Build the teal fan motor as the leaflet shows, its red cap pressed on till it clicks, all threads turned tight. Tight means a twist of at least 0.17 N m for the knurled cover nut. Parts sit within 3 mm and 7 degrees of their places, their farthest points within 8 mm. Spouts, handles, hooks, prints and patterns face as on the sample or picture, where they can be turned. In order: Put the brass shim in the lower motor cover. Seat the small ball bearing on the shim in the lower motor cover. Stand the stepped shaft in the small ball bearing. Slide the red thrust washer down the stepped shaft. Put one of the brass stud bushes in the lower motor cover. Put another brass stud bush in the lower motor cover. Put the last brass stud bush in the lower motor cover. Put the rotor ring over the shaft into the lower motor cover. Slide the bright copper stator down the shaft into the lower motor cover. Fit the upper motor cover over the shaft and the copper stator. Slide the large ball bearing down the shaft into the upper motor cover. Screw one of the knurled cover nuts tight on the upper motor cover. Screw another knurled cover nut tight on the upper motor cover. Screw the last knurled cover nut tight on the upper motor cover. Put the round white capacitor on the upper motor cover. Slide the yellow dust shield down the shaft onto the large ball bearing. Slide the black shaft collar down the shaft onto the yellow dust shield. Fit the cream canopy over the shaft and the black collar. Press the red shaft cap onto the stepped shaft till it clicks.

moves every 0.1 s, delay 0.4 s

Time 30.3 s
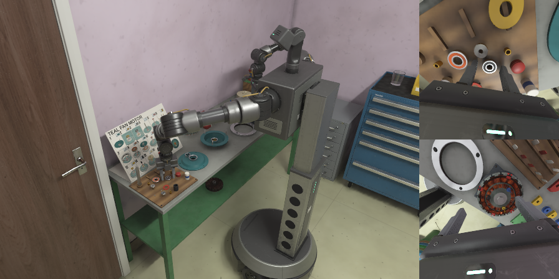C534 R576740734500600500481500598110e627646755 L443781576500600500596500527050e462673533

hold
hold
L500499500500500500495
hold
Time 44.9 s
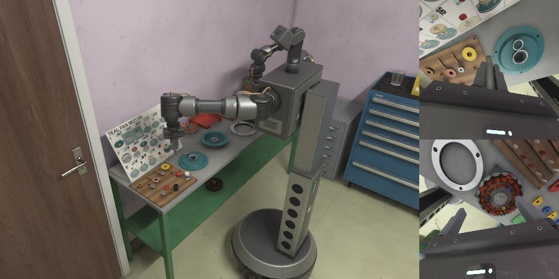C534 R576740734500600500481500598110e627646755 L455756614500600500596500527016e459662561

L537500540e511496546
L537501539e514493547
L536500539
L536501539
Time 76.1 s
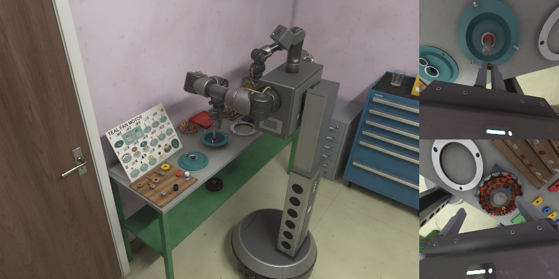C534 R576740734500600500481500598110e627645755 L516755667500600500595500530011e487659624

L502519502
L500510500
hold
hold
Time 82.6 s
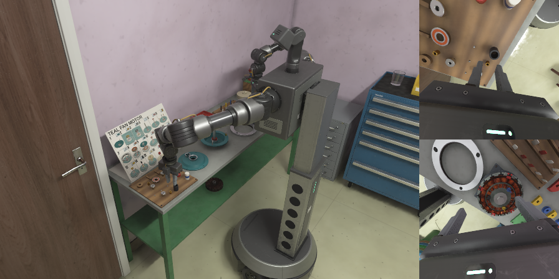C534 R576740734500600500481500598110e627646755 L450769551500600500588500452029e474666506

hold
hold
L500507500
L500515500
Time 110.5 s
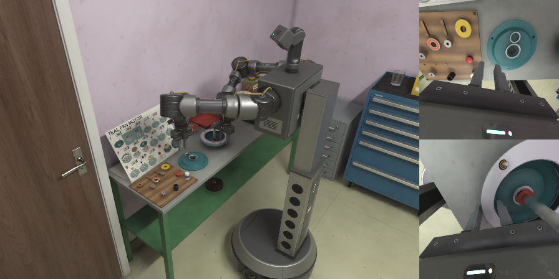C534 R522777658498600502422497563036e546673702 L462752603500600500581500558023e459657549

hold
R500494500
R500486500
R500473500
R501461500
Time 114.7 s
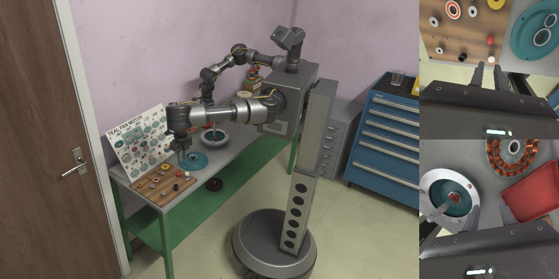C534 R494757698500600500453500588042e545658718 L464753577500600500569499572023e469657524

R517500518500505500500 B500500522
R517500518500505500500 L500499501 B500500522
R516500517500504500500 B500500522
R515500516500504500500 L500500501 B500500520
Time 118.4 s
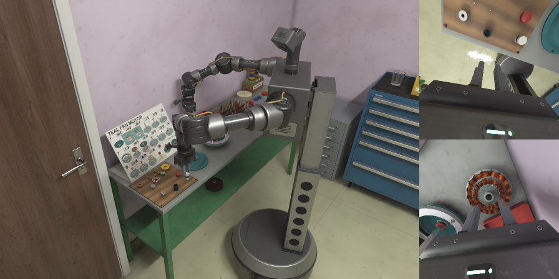C534 R465766704500600500449500586042e521669705 L470753551500600500555500584023e487657500

hold
hold
R501507500
R501515499
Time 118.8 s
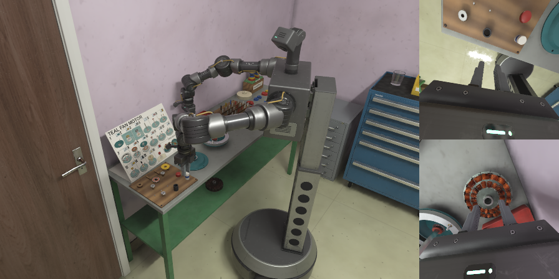C534 R464769705500600500449500586042e521672704 L470753552500600500555500584023e487657500

R501518498
R500516498
R500510499
hold
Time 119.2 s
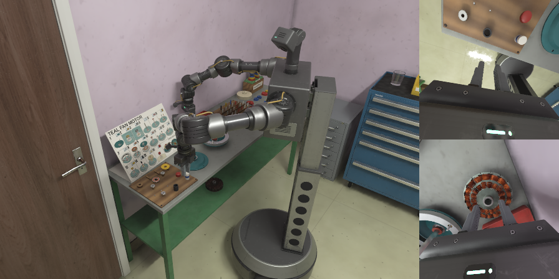C534 R464770705500600500449500586042e521672704 L470753552500600500555500584023e487657500

hold
R501499500500500500473
hold
hold
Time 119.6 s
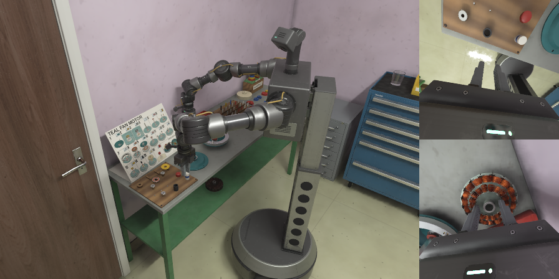C534 R464777704500600500449500586042e520678701 L470753552501600500555500584023e487657500

hold
hold
hold
hold
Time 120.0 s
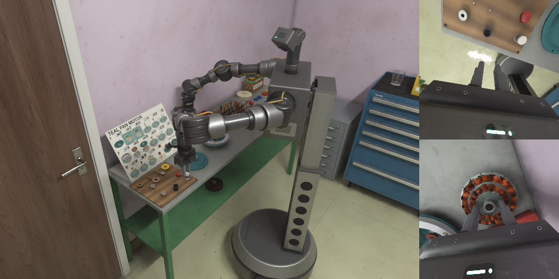C534 R465776704500600500449500586041e520678701 L470753552500600500555500584023e487657500

hold
R500492500
R500483500
R499466500
R502453498
R509443496
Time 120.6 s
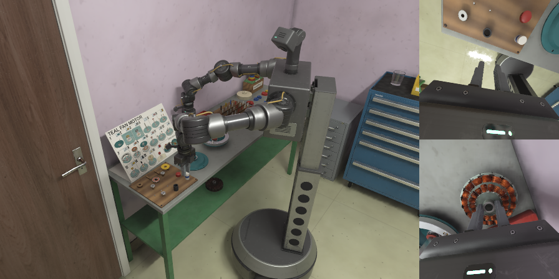C534 R465776704500600500449500586026e520678701 L470753552500600500555500584023e487657500

R517443493
R527452489
R536462485
R543470482
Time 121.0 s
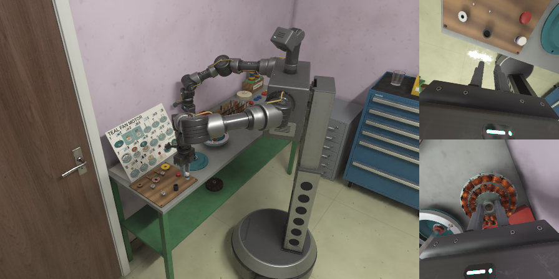C534 R465766704500600500449500586026e521669706 L470753552501600500555500584023e487657500

R546476480
R548480479
R548481480e519483518
R548481480e516479512
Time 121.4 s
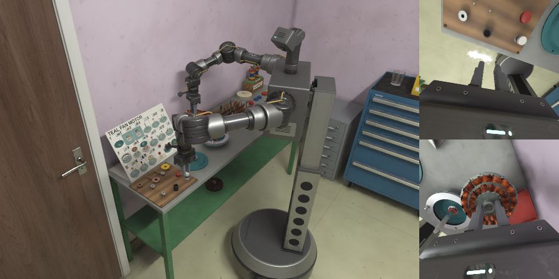C534 R475747700500600501449499586026e529653719 L470753552501600500555500584023e487657500

R549481480e514482509
R548482479e512485507
R546483480e510487505
R540489483e506492503
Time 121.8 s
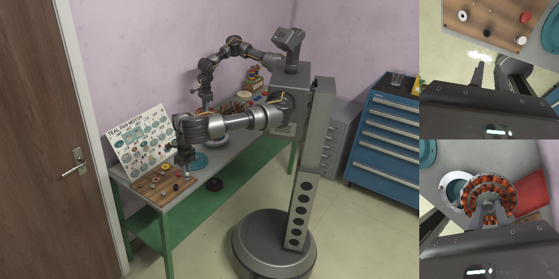C534 R495740692499600500449499586026e538647729 L470753552501600500555500584023e487657500

R531497487e502498501
R519505492e498504498
R508509496e497507499
R502506498e498505499
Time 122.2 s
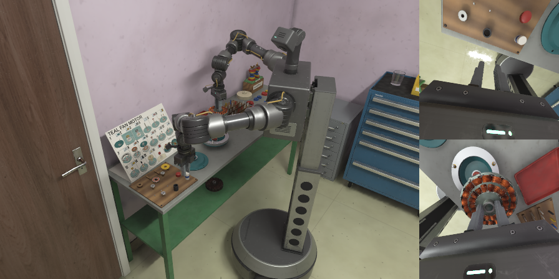C534 R515733684500600500449499586026e543641732 L470753552501600500555500584023e487657500

Re499499498
R501496499
hold
hold
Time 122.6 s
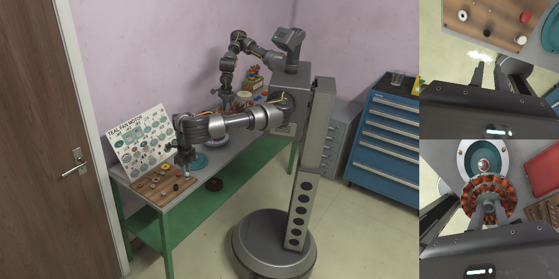C534 R524737681500600500449500586026e542643733 L470753552501600500555500584023e487657500

hold
R496497497
R490497493
R481498488
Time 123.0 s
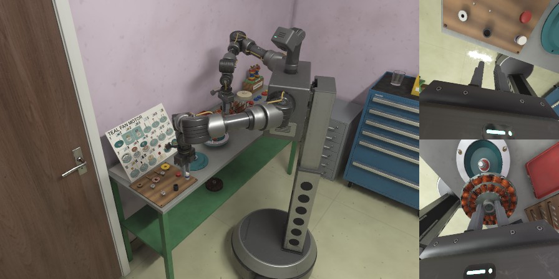C534 R524737680500600500449500586026e542643732 L470753552501600500555500584023e487657500

R475500483
R472501481
R473500483
R479498487
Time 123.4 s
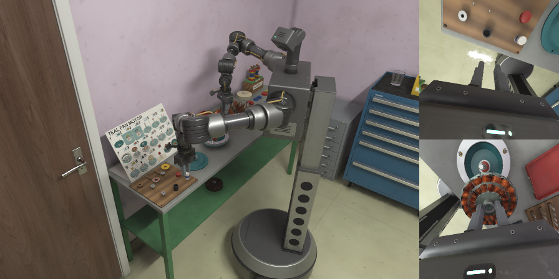C534 R522737679500600500449500586026e541643731 L470753552501600500555500584023e487657500

R488497492
R496497496
hold
hold
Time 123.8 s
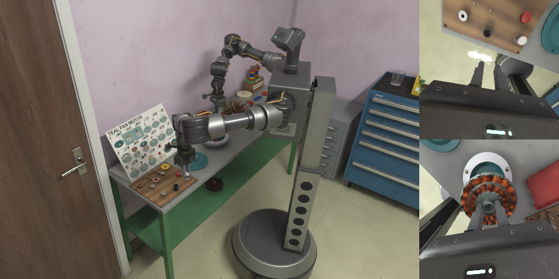C534 R510739672500600500449500586026e533645723 L470753552501600500555500584023e487657500

hold
hold
hold
R501495499
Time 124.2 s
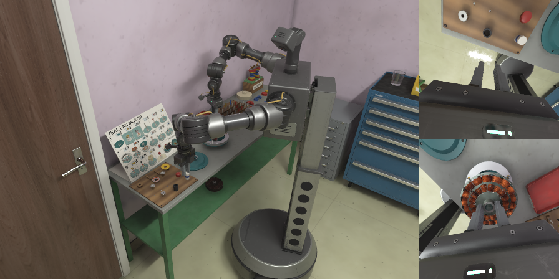C534 R506740670500600500449500586026e531646720 L470753552501600500555500584023e487657500

hold
R501495499
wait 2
R501500500e500500499
R501505500e499503499
R501507500e498506498
R501508499e498506499
R501512499e498510500
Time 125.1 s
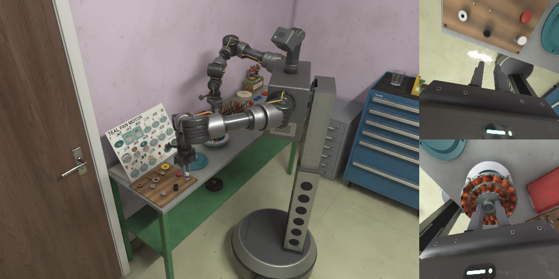C534 R507740670500600500449500586026e531646720 L470753552501600500555500584023e487657500

R501516500e498513500
R501519500e497512498
R502526500e496519498 Le501500500
R500525500e497518498
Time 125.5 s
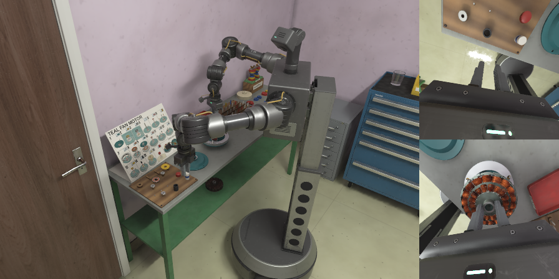C534 R507745670500600500449500586026e530650719 L470753552501600500555500584023e487657500

R501526500e497520498 Le500500501
R501525500e498519497
R501524499e498520497
R502524500e499519498
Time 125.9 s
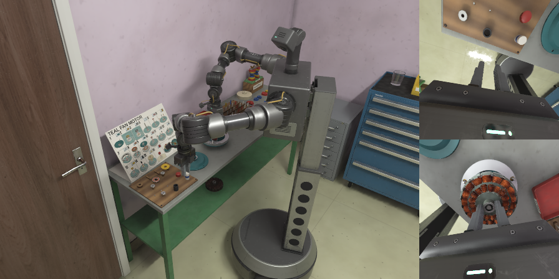C534 R507756670500600500449500586026e528658719 L470753552501600500555500584023e487657500

R502521500e500516499
R501514500e500510499
Re500507499
hold
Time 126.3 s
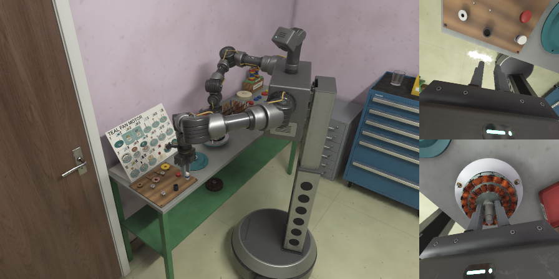C534 R507764670499600501449499586026e527663718 L470753551500600500555500584023e487657500

hold
R501503500499500499510
R501500499499500499509
R501499499
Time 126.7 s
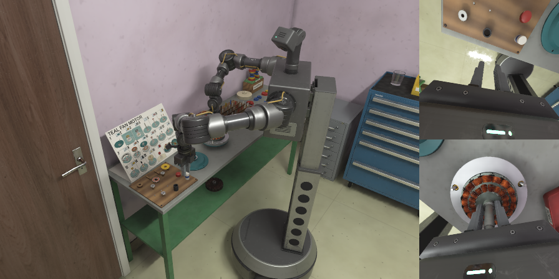C534 R507769670500600500449499586026e527667717 L470753552500600500555500584023e487657500

R501498500500500500500
R501495500
R500493500
R500492500
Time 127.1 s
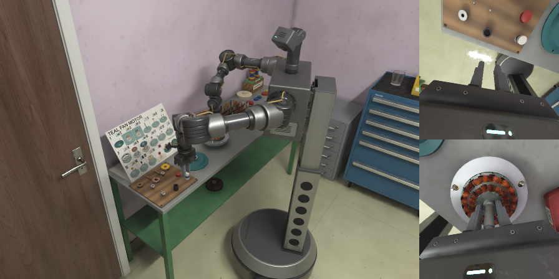C534 R507769670500600500449500586035e528667718 L470753552501600500555500584023e487657500

R500492501
hold
hold
R501500500
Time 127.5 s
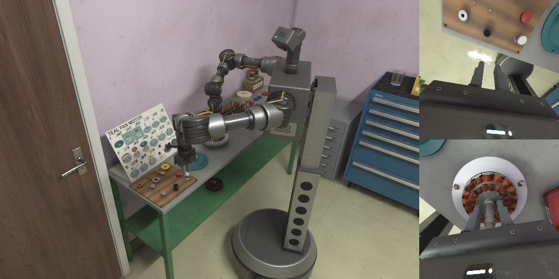C534 R507767670500600500449500586035e528666718 L470753552500600500555500584023e487657500

R501500500500500500484
hold
R500500500
hold
R500502500
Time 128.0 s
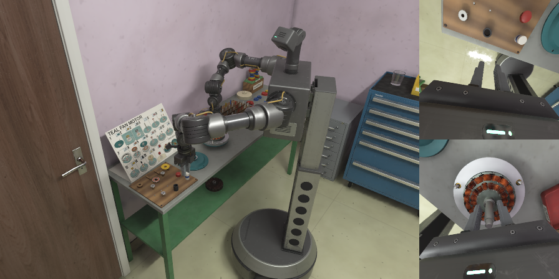C534 R507765670500600500449500586035e528665718 L470753552500600500555500584023e487657500

R500506500
R500509500
R500510500e498503497
R500513500e497506495
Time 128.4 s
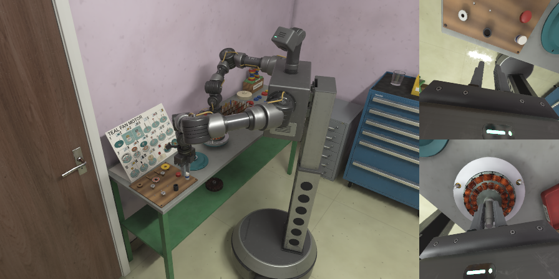C534 R507765670500600500449500586019e528665718 L470753552500600500555500584023e487657500

R500514500e499511497
R500512500e500509499
hold
hold
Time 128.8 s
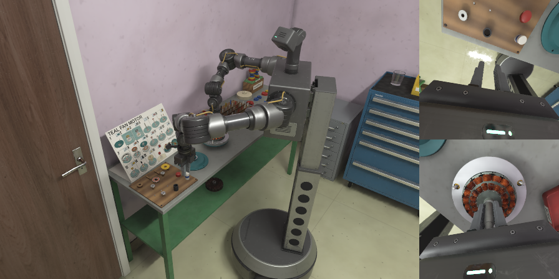C534 R507768670500600500449500586019e528666718 L470753552500600500555500584023e487657500

hold
hold
R500503500 L499493501
R500495500 L499487502
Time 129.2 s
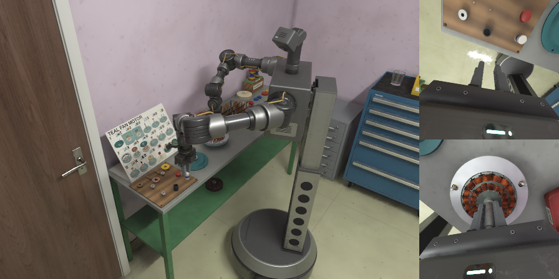C534 R507769670500600500449500586019e527667717 L471753551500600500555500584023e487657500

R500479500 L500484504500501500500
R501462500 L502485506500503500540
R501454500 L503490508500505500540
R502455502 L504497509500508500540
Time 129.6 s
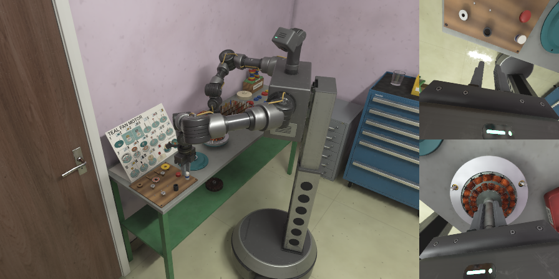C534 R507769670500600500449500586019e527667717 L470750552500600500555500584023e487656499

R504465511 L504504513500512500540
R507476522 L505508518500514500540
R511486535 L506510522500516500540
R515492543e531491533 L507510523500517500536
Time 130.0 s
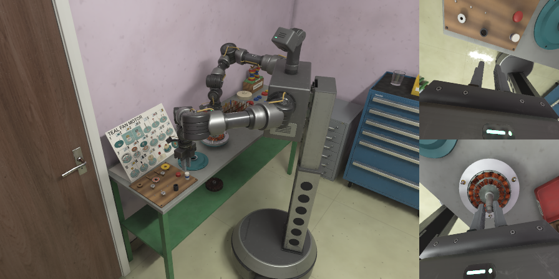C534 R507751670500600500449500586019e529654720 L471746555500600500561500579023e486653502

R518495547e535493534 L507511522500517500500
R518495547500499500500e537495532 L507512520500516500500
R517494547 L505515517500514500500
R516494546 L504517513500510500500
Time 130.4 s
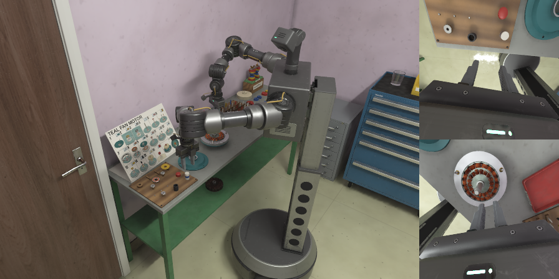C534 R511744681500600500449500586019e536649727 L473749562500600500575500566053e484655507

R516495543 L502517507501506500500
R515496538 L501515504
R511496528 L501509501
R506497518
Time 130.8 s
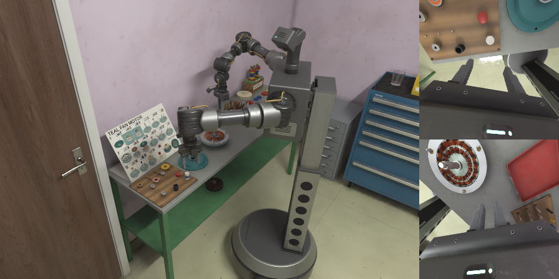C534 R518742702500600499448500585019e552647742 L475755570500600499588500547067e480658516

R502499508 L500501499
hold
R500500500
hold
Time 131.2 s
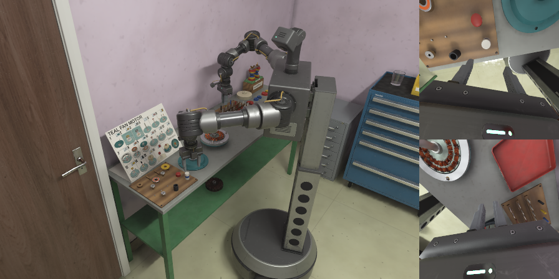C534 R523740716500600499448501585019e567647751 L476760572500600500590500544067e480662518

hold
hold
hold
R499500500
hold
